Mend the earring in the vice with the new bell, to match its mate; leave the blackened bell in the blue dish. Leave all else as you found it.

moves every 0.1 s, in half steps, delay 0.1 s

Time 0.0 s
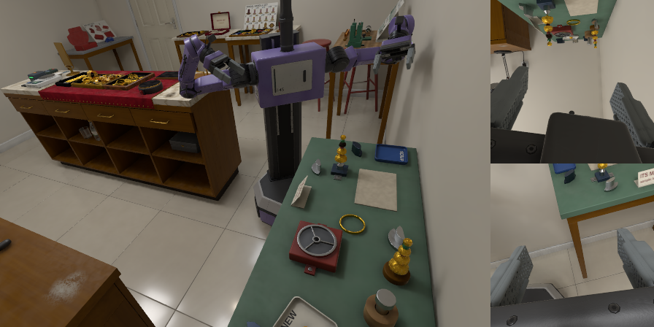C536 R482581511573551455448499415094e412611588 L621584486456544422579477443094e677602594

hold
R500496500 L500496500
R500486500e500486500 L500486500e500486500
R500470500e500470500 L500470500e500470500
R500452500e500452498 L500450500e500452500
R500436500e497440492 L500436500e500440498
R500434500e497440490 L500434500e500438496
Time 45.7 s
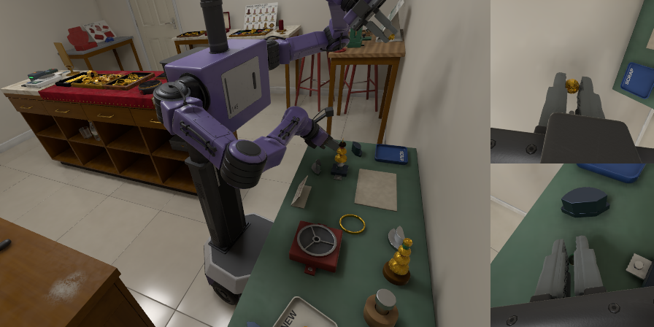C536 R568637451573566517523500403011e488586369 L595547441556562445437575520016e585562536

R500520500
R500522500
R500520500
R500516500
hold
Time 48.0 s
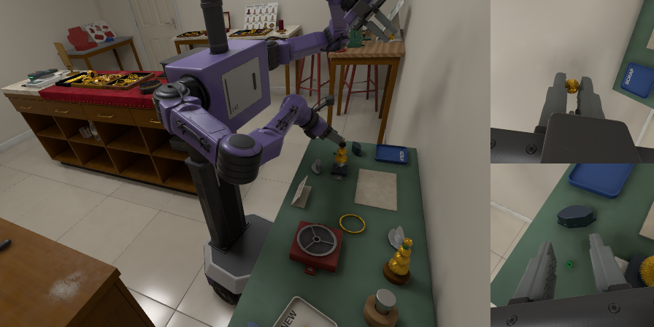C536 R567624446574566514519500402038e486579365 L595547441556562445437575520016e585562536

R460394401500522502500
R471422406500522502500
R482458417498520502500
R498496442
R509520465
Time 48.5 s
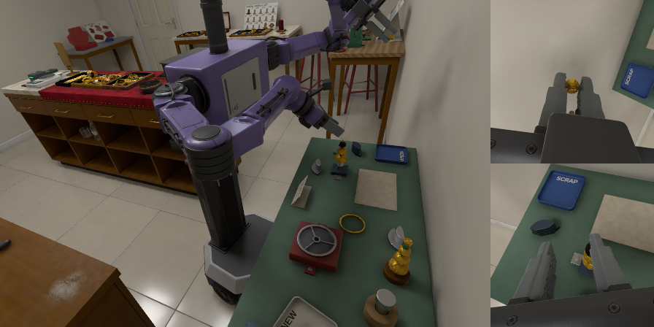C536 R560606428574567504505501400038e473568356 L595546441556562445437575520016e585562536

R509526485
hold
hold
hold
R500500500
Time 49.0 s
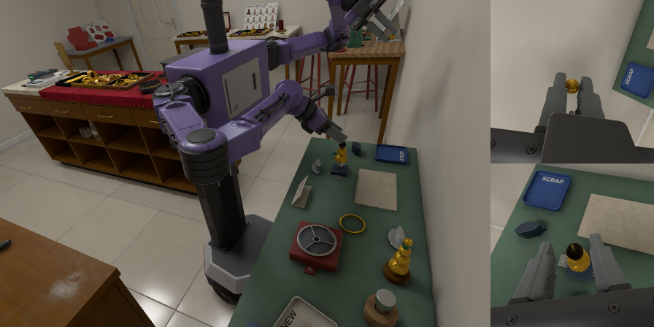C536 R561609424574567502502500400038e471569355 L595547441556562445437575520016e585562536

hold
R502500500
R506506499
R510514501
R516524500
R518528502502500498497
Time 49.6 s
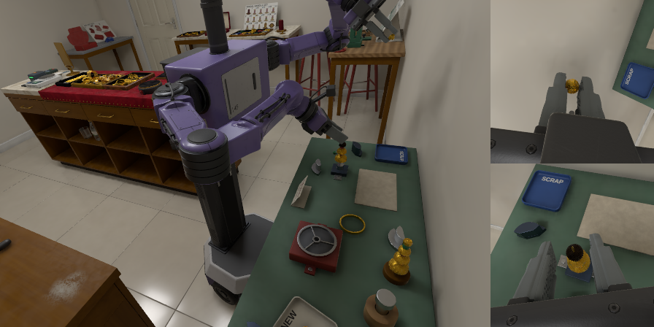C536 R562610424574567501502500400038e472569355 L595547441556562445437575520016e585562536

R518526500502500498496
R516522500
R510516501
hold
R502502500500500500497
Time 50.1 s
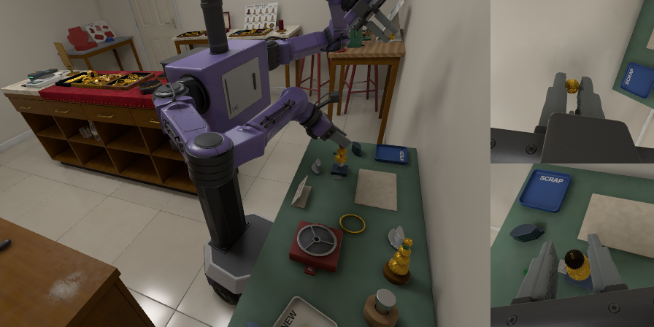C536 R565615424574567502502501400034e473572356 L595547441556562445437575520016e585562536

hold
R500500500500500500497
hold
R500500500500500500497
hold
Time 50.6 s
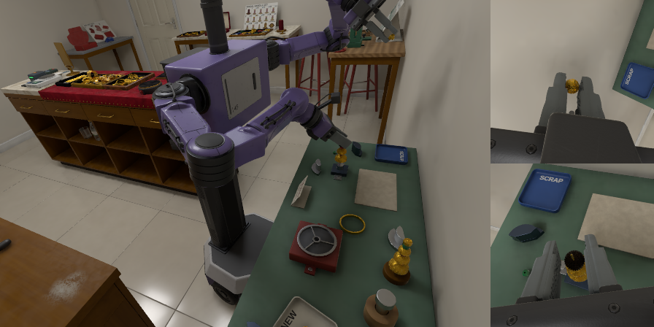C536 R566615424574567502502501400028e474572356 L595547441556562445437575520016e585562536

R500500500500500500497
hold
R500500500500500500497
hold
hold
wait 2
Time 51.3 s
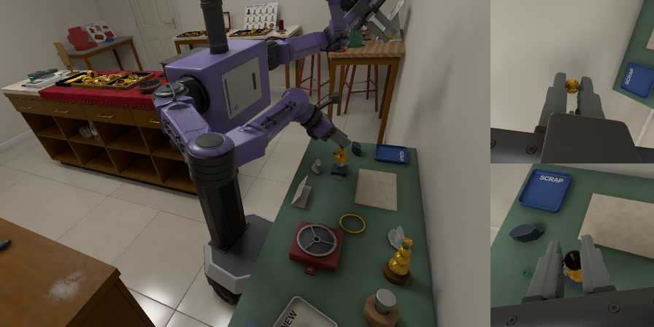C536 R566615424574567502502501400022e474572356 L595547441556562445437575520016e585562536

R500484500
R500468500
R500450500e502480502
R502446500
R515450505500494500500
R533462511500486500500
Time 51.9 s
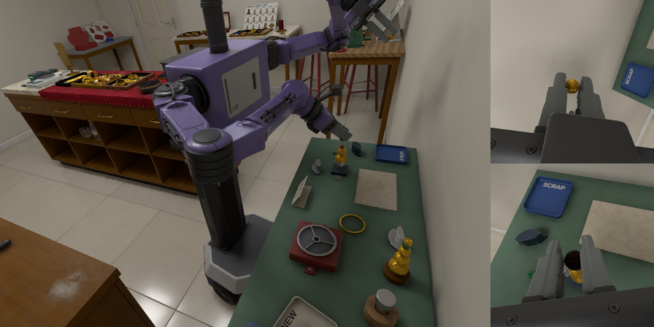C536 R566609424574567502502500400022e474570356 L595546441556562445437575520016e585562536

R562484520500474498500
R585506530500464498500
R604524536502456496500
R614530539502450496500
R618534539503448494500
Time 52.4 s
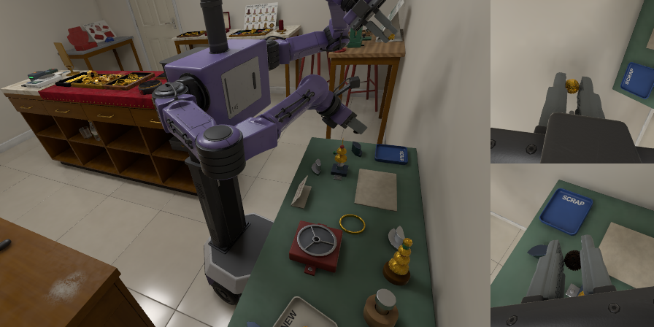C536 R577606428573567514518500402022e479570359 L595546441556562445437575520016e585562536

R618534541503448494500e565536554
R618536541503448494500e571538566
R614542539501448494500e576542579
R608558536501452494500e575550591
R593576531501458494500e568560598
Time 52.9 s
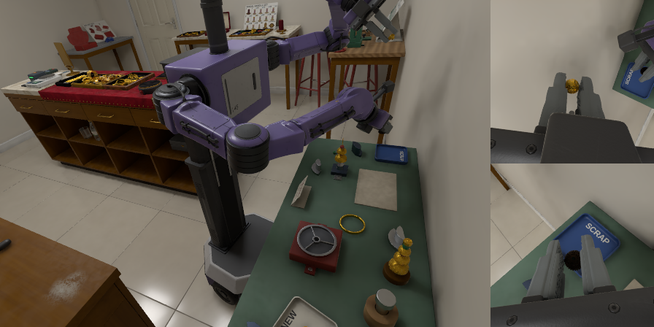C536 R602614436564565541554501416022e492577370 L595546441556562445437575520016e585562536

R569596526502470496500
R544604518502480498500
R523596510
R508576503
R502546500500498498500
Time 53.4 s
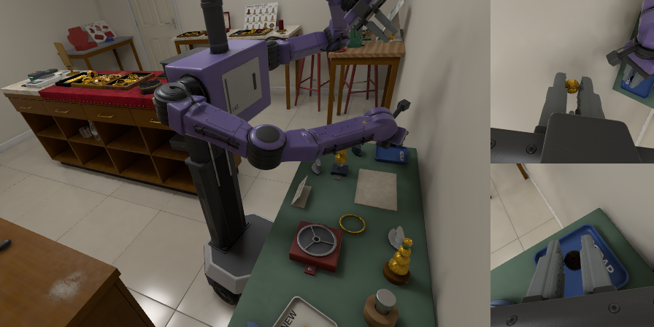C536 R613631440557563553568501426022e502587386 L595547441556562445437575520016e585562536

R500524500
hold
hold
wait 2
R498508500
R498514502
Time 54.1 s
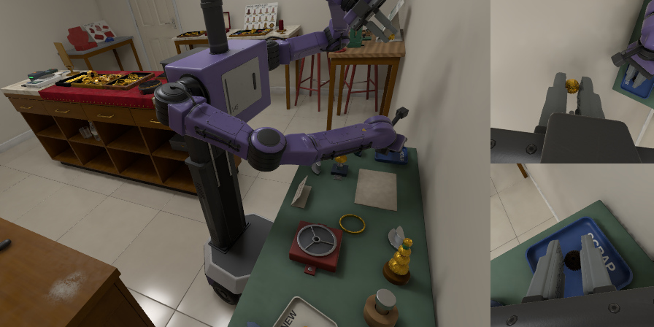C536 R614636440557563553568500427022e502591388 L595547441556562445437575520016e585562536

R498522502
R500522502
R500520500
R500514500
hold
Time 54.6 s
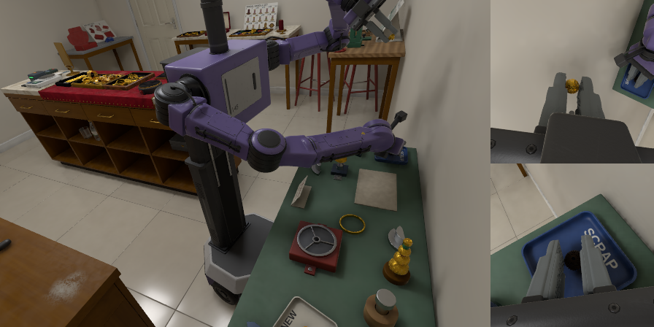C536 R613639440557563553568500427022e502592389 L595547441556562445437575520016e585562536

hold
hold
R500502500500500500512
hold
hold
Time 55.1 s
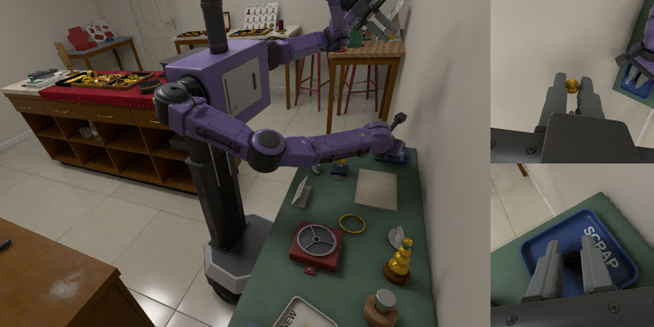C536 R613640440557563553568500427034e502593390 L595546441556562445437575520016e585562536

hold
R498496500
R498480500
R498460498
R498436496500502500500
R493418489500504500500
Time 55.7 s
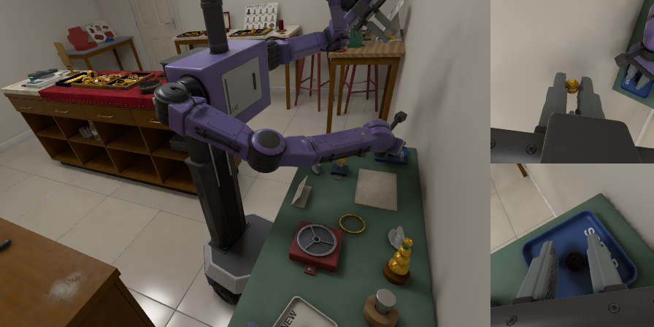C536 R613638440557563553568500427034e502592389 L595547441556562445437575520016e585562536

R484410475500510500500
R472410460500516500504
R453424434500526502500
R435442410500534502500
R419466387500542502500
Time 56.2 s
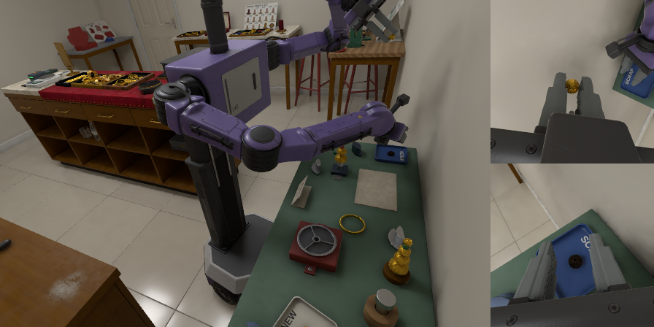C536 R610622435561563548562500422038e498583379 L595547441556562445437575520016e585562536

R412484376502546502500
R407498372502550502500
R405504372502550502500e386494425
R405506372500550502500e385502437
R405506370500550502500
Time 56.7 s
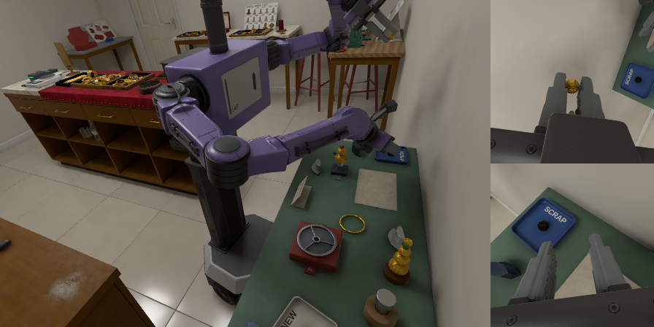C536 R594618412572563528536501407038e479578360 L595547441556562445437575520016e585562536

R405506369500550502500
R405506367500550502500
R405506367500550502500
R403506367498552502500
R403508369498552502500
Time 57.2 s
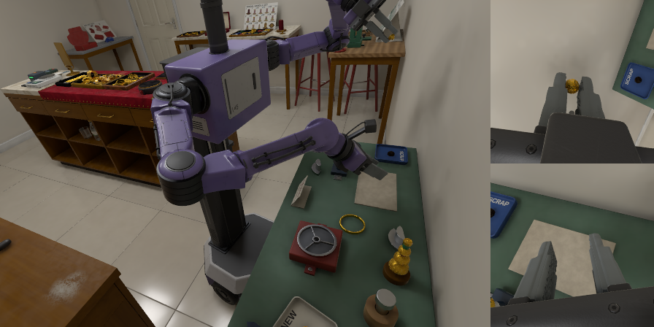C536 R575619388577564504504501400038e457578351 L595547441556562445437575520016e585562536

R401508369498552502500
R401508369500552502500e399494498
R399508367500552502500e402494503
R399508367500550502500
R399508367500550502500
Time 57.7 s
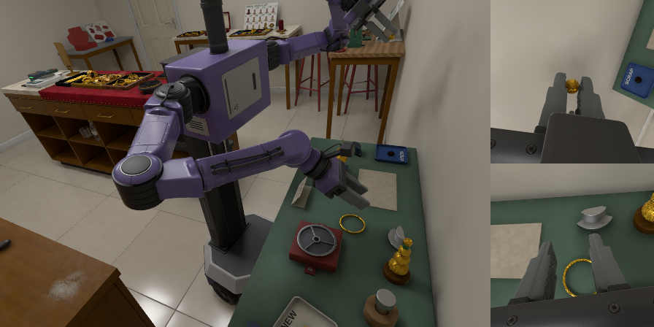C536 R557620363574564478471501404038e437576349 L595547441556562445437575520016e585562536

R399506369500550502500
R397506369500552502500
R397506371500552502500
R395506371500552502500
R395506371500550502500
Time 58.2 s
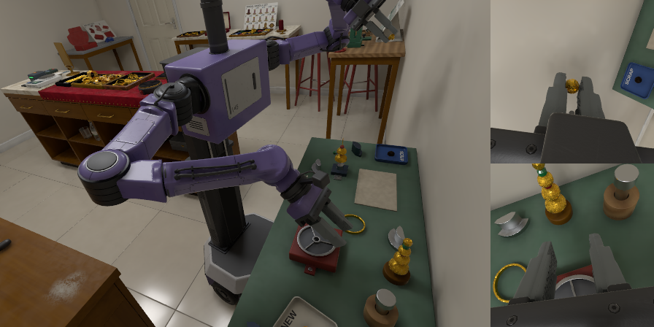C536 R537621338562565456441501419038e421573352 L595547441556562445437575520016e585562536

R395506373498550502500
R398510375498550502500
R404518381500548502500
R424536401500538502500
R446554423500528502500
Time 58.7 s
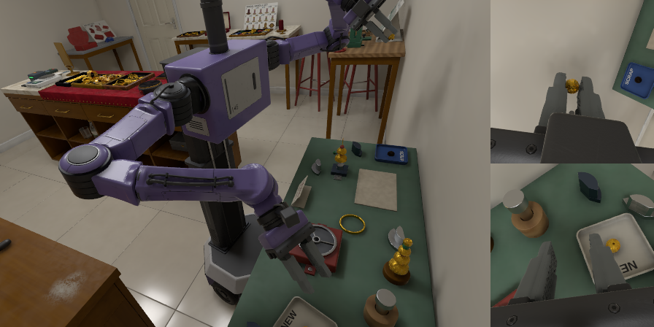C536 R519622316545565439420501441038e411570355 L595546441556562445437575520016e585562536

R471560451
R489554471
R497538486500504500500
hold
hold
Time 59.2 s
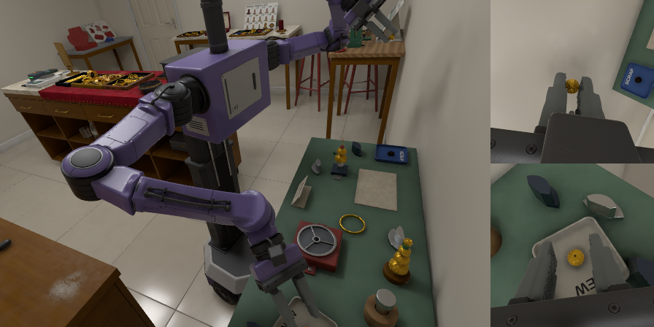C536 R510633303535566433411500454038e412572355 L595547441556562445437575520016e585562536

hold
hold
R504514496
R505526491500500500497
R507538489
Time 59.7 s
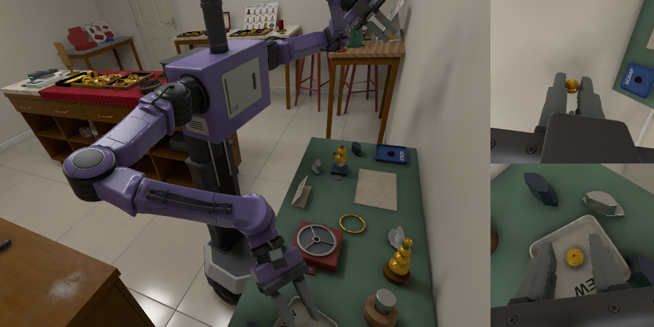C536 R511634302535566433411500454037e413572355 L595546441556562445437575520016e585562536

R507538487500500500497e514518497
R507528491
hold
hold
R500502500498500500497
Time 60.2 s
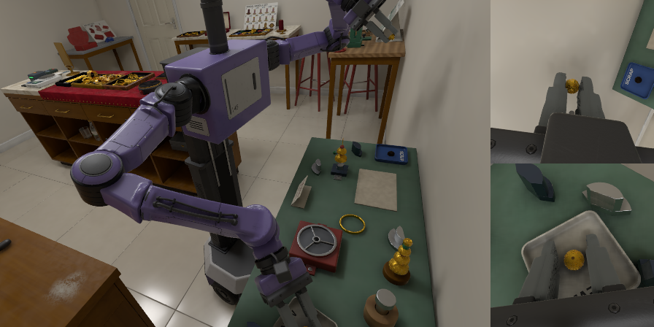C536 R512640300535566433411500454032e416575354 L595547441556562445437575520016e585562536

R500500502498500500496
R500500500500500500497
hold
R500500500500500500497
hold
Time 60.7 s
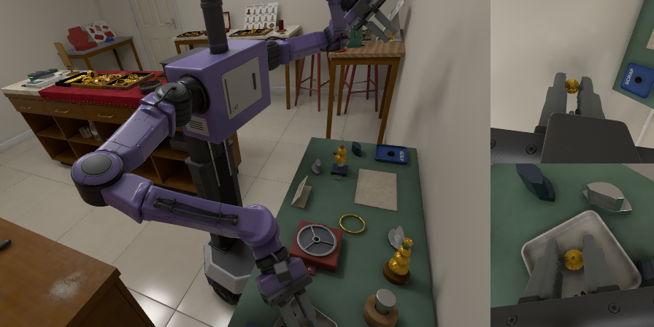C536 R512640300535566433411500454023e416575354 L595547441556562445437575520016e585562536

R500500502500500500497
hold
R500500500
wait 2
R500482500
R500464504
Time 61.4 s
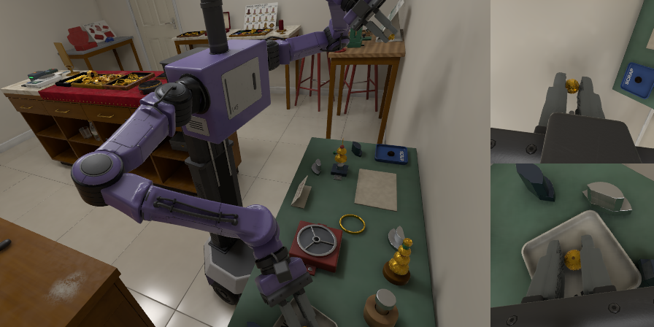C536 R512640301535566433411500454022e416575354 L595547441556562445437575520016e585562536

R508448519500494500500
R518442540500488500500
R533444573500480500500
R548452604500474500500
R556458623500468500500
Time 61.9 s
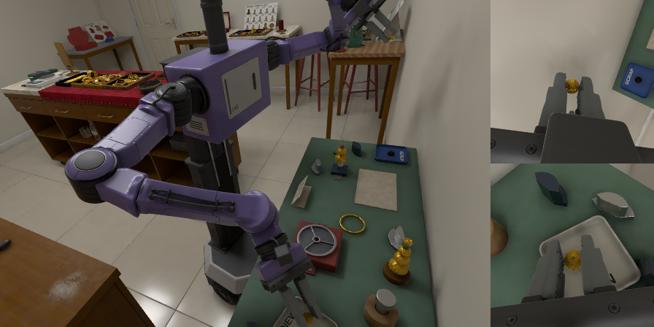C536 R513633304537566434413500451022e414573355 L595547441556562445437575520016e585562536

R559462633500466500500
R561462635500464500500
R561464637500464500500
R561464637500464500500
R559464637500464500500
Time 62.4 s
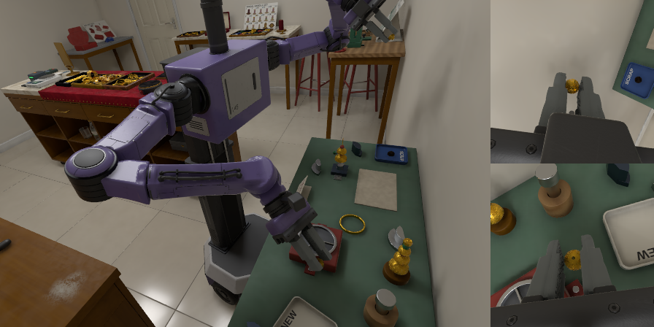C536 R524625327550565443425500434022e415572354 L595547441556562445437575520016e585562536

R559464637500464500500e547508487
R559464637500464500500e551510485
R560464639500464500500e565512486
R560464639500464500500
R560462639500464500500
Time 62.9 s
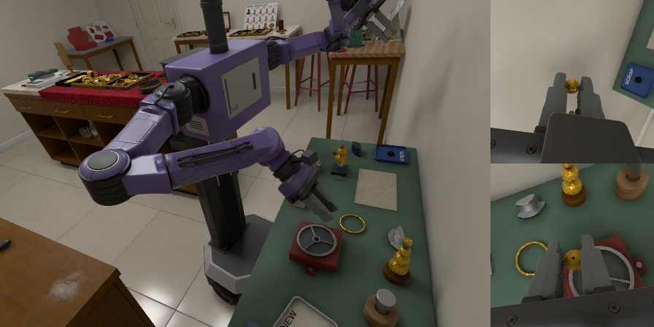C536 R537617356563565458444500417022e424573351 L595547441556562445437575520016e585562536

R560462639502464500500
R558462639502464500500
R557462637502464500500
R557464637500464500500e603500502
R555464637500464500500
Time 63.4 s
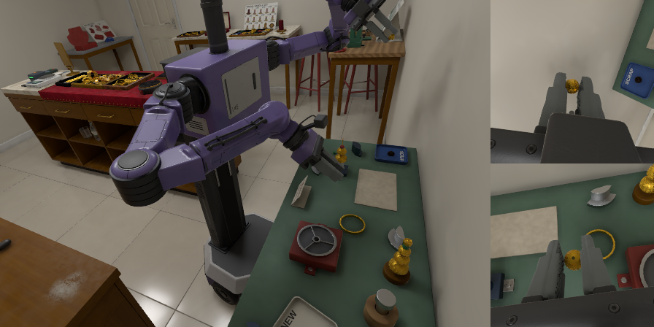C536 R548610383571566474465500406022e441573349 L595547441556562445437575520016e585562536

R556464639500464500500
R556462639500464500500
R553464636500464500500
R550468626500466500500
R540490603500472500500
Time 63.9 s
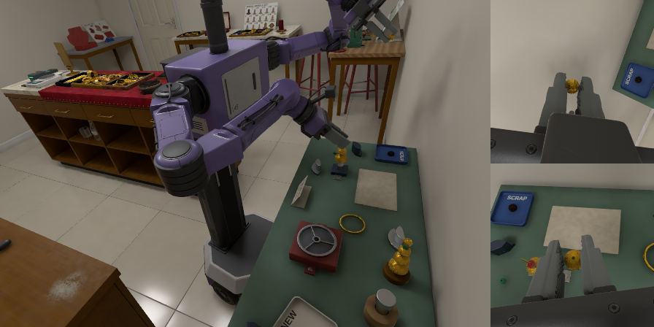C536 R560603409575566491488500401022e462571352 L595547441556562445437575520016e585562536

R529512576502480500500
R516530545
R508536521
R501528508500498498500
hold
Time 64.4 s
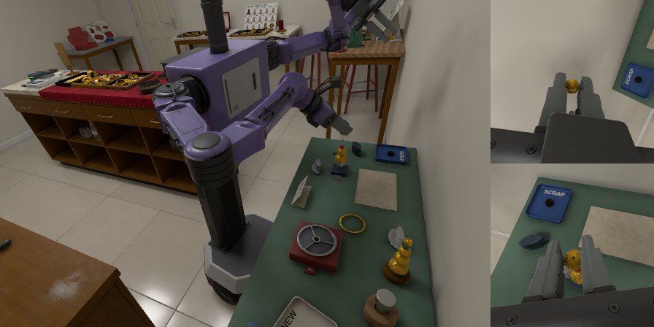C536 R566604424575566501501500400022e473572356 L595547441556562445437575520016e585562536

hold
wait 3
R500500498
R502502498
R502506498e498512500
R500510500
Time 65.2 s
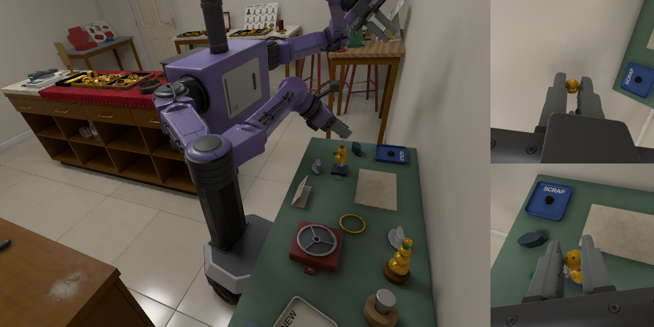C536 R565607424575566501502500400022e473573356 L595547441556562445437575520016e585562536

R500514500
R500516500
R500516500
R500514500
R500514500
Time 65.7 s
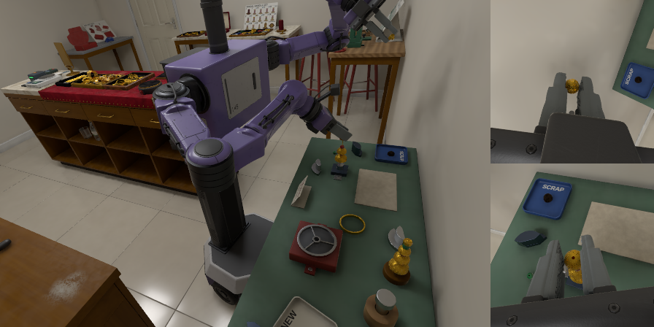C536 R565609424575566501502500400022e473576356 L595547441556562445437575520016e585562536

R500514500
R500516500
R500516500
R500516500
R500514500
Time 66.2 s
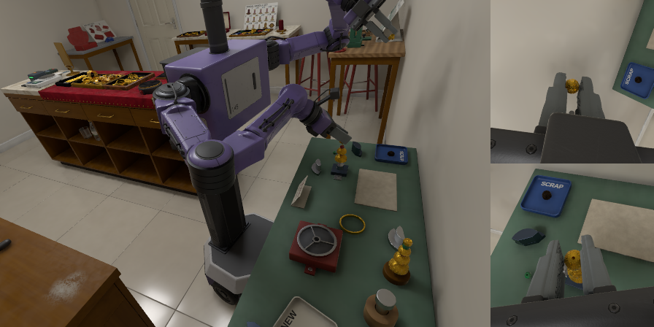C536 R566612424575566501502500400022e473577357 L595547441556562445437575520016e585562536

R498514500
R498514500
hold
R500506500
hold
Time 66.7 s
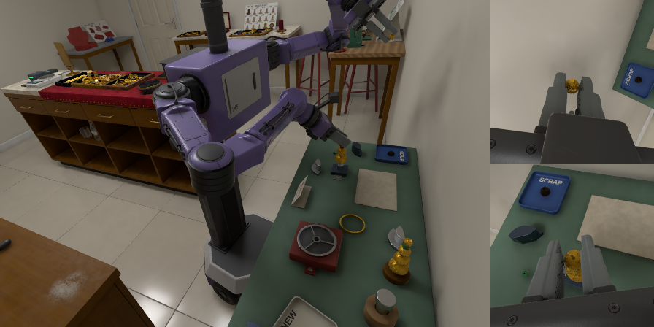C536 R565615424575566501502500400022e473578357 L595547441556562445437575520016e585562536

hold
R500500500500500500512
hold
hold
hold
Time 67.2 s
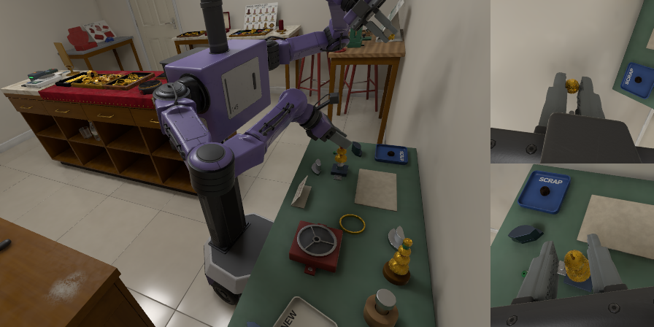C536 R565615424575566501502500400034e473579357 L595547441556562445437575520016e585562536

R496492500
R488480499
R478464502
R468450505500498500500
R472460523500494500497
R485494552500488500496
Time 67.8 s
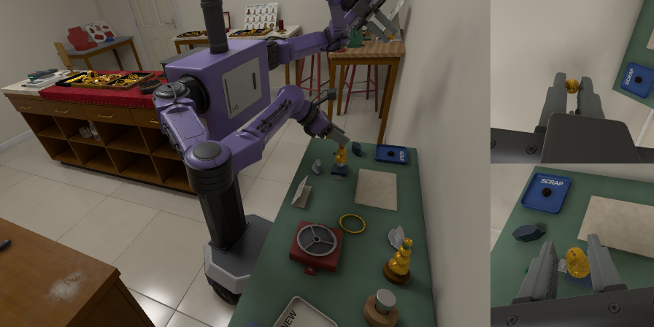C536 R563611424576566501502500400034e471576356 L595547441556562445437575520016e585562536

R500532580500482502500
R512562601500476502500
R518578607500474502500
R520584601500476500500
R518586583502482500500e540562542
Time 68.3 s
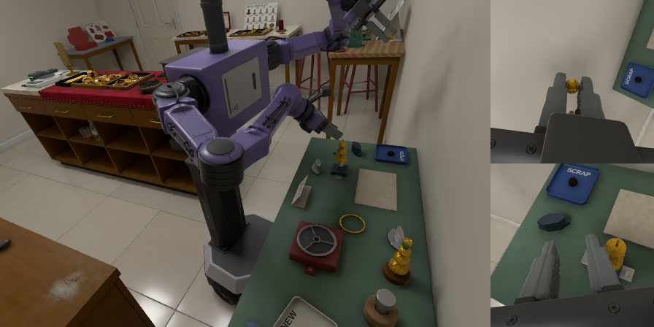C536 R563615438574566509513500401030e479578360 L595547441556562445437575520016e585562536

R514586561502486500500
R514580539
R512568521
R507548509
R504528504
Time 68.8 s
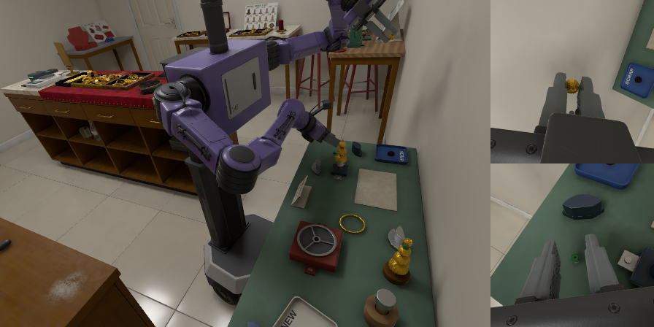C536 R566630449573566516522500402030e485589367 L595547441556562445437575520016e585562536

hold
hold
hold
hold
R504512502
R508524503500500498497
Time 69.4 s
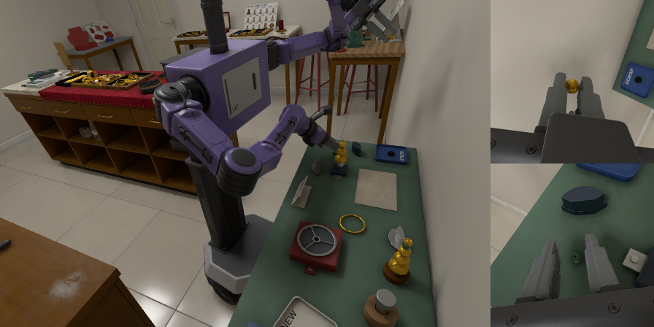C536 R566635450573566517522500402030e485591368 L595547441556562445437575520016e585562536

R512536503
R512538503500500498497
R510528501
hold
hold
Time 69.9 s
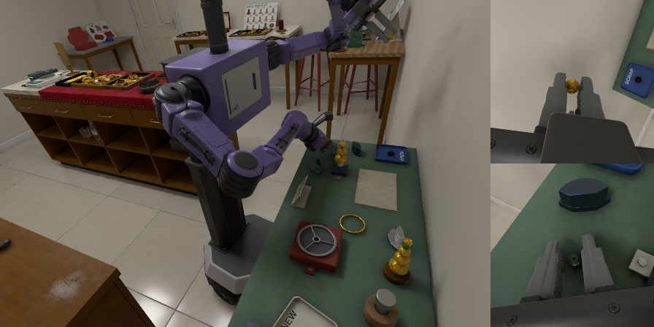C536 R569641451574566517522500402024e485594370 L595547441556562445437575520016e585562536

R498502500500500500497
R498500500500500500496
R498500500500500500497
R500500500
R500500500500500500497
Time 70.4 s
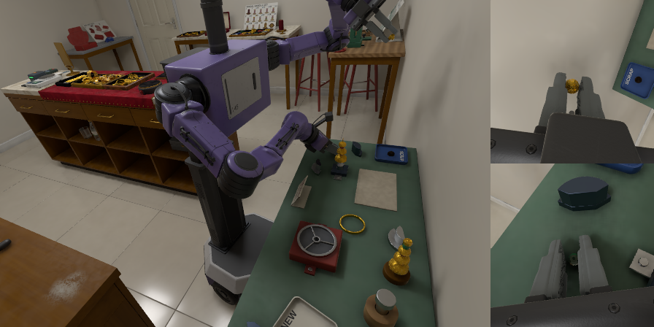C536 R569641451574566517522500403018e485594370 L595547441556562445437575520016e585562536

hold
R500500500500500500497
hold
R500500500500500500497
hold
